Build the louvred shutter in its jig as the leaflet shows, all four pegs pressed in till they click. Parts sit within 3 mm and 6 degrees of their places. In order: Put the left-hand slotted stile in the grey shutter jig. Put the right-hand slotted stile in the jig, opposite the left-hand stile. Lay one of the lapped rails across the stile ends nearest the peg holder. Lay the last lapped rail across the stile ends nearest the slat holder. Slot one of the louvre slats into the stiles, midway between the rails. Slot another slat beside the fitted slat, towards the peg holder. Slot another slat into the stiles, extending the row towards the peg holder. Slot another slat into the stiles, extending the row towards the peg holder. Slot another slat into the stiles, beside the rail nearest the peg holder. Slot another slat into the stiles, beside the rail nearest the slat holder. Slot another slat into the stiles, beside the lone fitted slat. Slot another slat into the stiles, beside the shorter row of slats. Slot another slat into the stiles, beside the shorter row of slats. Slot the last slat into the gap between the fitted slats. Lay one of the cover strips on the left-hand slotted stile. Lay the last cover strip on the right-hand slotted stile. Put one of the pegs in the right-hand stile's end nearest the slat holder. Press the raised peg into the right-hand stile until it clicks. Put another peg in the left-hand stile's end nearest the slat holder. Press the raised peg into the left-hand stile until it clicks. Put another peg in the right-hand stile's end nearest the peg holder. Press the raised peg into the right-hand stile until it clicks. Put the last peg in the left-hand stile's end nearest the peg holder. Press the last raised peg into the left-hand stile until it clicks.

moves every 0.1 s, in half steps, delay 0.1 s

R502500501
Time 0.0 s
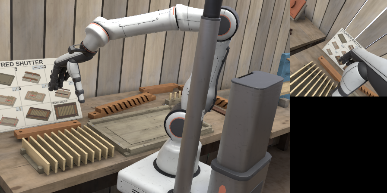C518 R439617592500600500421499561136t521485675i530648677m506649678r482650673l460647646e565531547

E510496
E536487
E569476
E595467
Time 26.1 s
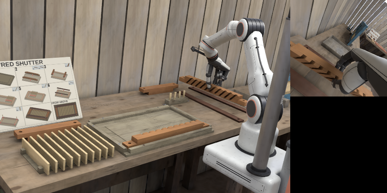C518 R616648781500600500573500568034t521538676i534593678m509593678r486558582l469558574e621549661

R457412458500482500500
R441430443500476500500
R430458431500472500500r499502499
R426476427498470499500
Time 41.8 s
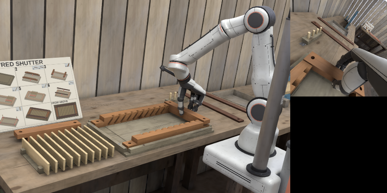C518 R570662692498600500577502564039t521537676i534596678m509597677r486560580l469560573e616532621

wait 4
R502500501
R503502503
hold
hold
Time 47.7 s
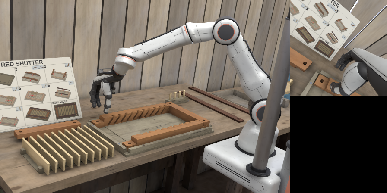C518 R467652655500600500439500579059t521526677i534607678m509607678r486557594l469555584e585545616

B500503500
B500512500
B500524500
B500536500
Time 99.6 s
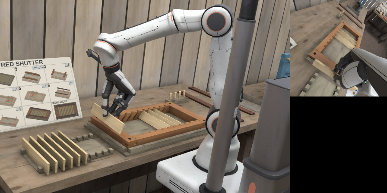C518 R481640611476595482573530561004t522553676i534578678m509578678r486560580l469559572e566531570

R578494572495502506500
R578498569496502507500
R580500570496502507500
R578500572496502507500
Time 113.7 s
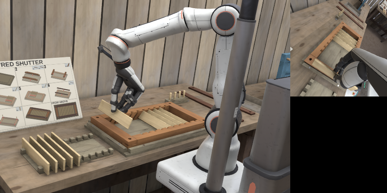C518 R489637618472594479572535560004t521554677i534579678m508578678r485561580l469559573e576530569

R581484574498500506500
R581490574496502507500
R580494573496502507500
R580498573498502506500
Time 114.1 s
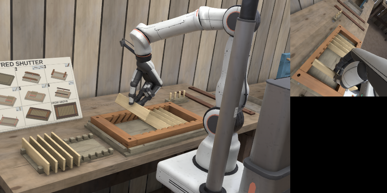C518 R506633633466591475569542559004t521554677i534579678m508578678r485561580l469559573e585529565

R581500574496502505500
R581500574496500505500
R579500574496500507500
R580500573496502507500
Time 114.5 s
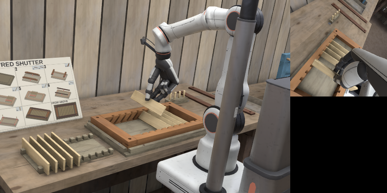C518 R524633650461588472567548557004t521554677i534579678m508578678r485561580l469559573e586529564

R580502573498502506500
R580506573498502506500
R579514574496502507500
R576520572495500506500
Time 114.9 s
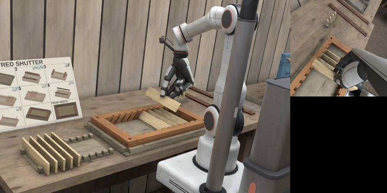C518 R541633666455584468564555554004t521554677i534579678m508578678r485561580l469559573e583529571

R578528572496500505500
R577534570498502506500
R571540565498502506500
R566544561498502506500
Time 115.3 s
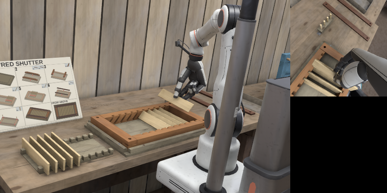C518 R558639681450579465561561551004t521554677i534579678m508578678r485561580l469559573e583532586

R551538548499502504500
R537528534500502503500
R517514517
hold
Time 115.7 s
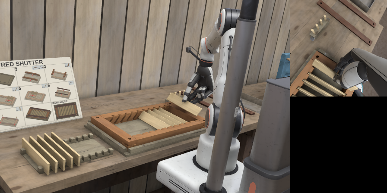C518 R570647692447576463558565549003t521554677i534579678m508578678r485561580l469559573e586536600

R497500497501500498500
hold
hold
R501498496504500498500
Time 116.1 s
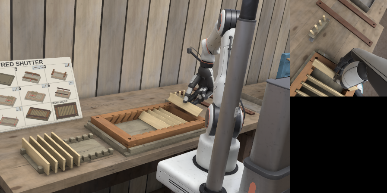C518 R570648693447576463558564550003t521554677i534579678m508578678r485561580l469559573e586537601

R501500493507500495500
R499500492507500495500
R499502492505500497500
R498504493504498498500
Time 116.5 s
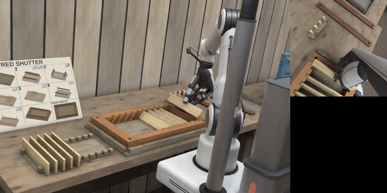C518 R570649692449579466560561552003t521554677i534579678m508578678r485561580l469559573e586535598

R494510492t500511497m500495499
R491512492
R492512491
R496508489
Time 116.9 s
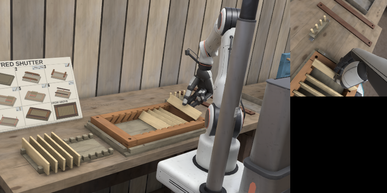C518 R569651691450580467560560553004t521554677i534579678m509578679r485561580l469559573e585535597

R499506489
R499506492
R496506492
R494506495498498499500
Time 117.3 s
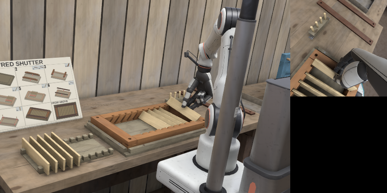C518 R569653689450580467560560553004t521554677i534579678m509578679r485561580l469559573e585535596

R493506496495496496500
R493506499495496496500
R493504499495496496500
Rm500494497
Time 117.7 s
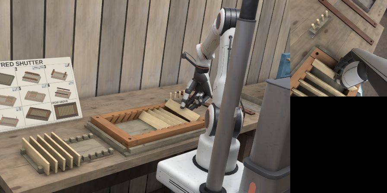C518 R567654688452580464560560553004t521554677i534579678m509578679r485561580l469559573e584535598

R497498500500498500500
hold
hold
hold
hold
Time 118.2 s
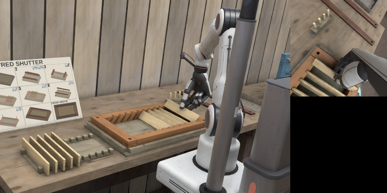C518 R566655688453580462560560554003t521554677i534579678m509578679r485561580l469559573e584536599

R500498497
R498498496
hold
hold
hold
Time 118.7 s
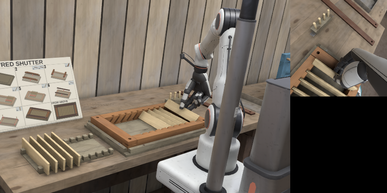C518 R566655688453580462560560554003t521554677i534579678m509578679r485561580l469559573e584536598

Rt500505498i500498499m500497498
Rt500501500i500499500m500499500
Rt500499500i500501500m500501500
Rt500499500i500502500m500502500
Rt500498500i500503500m500503500
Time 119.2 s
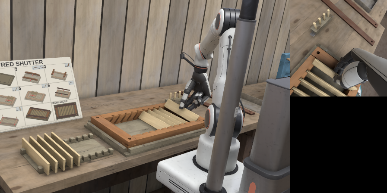C518 R566655688453580462559560554007t521552677i534580678m509579679r485561580l469559573e584536598

Rt500497500i500503500m500503500
Rt500496500i500505500m500507500r500497504l501498503
Ri500503500m499507499r501496505l500498504
Rm499507499r500497510l501497508
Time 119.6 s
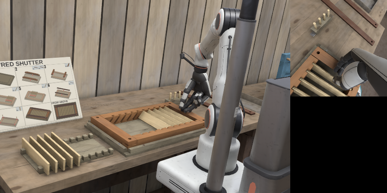C518 R566654688453580462560560554014t521548677i534584678m509582678r485559582l469558574e584536598

Rm500507500r500499507l501499505
Rm500506502r500499505
Rr500500503l501500502
Rm500506503r500500503l500500502
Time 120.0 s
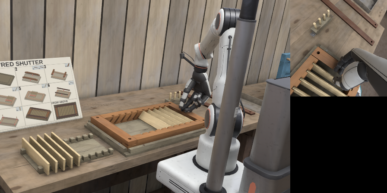C518 R566654688454580463560560554016t521548677i534585678m509584676r486557590l469556580e584536598

Rr500500503l500500502
Rr500500502l500500502
R506492502t500502499m500504501l501499502
R516470509t501506498i499498499m500501500r500501499l501499501
